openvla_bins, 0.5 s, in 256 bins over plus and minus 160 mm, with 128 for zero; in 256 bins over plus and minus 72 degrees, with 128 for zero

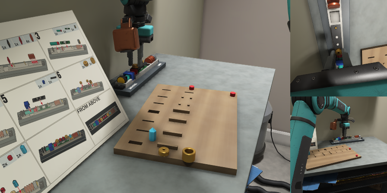R -33 -115 980, -1 92 40, 97 11 -24, 20. Camera 358, 1 -92 -40

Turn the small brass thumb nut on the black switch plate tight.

128 128 128 127 167 145 39
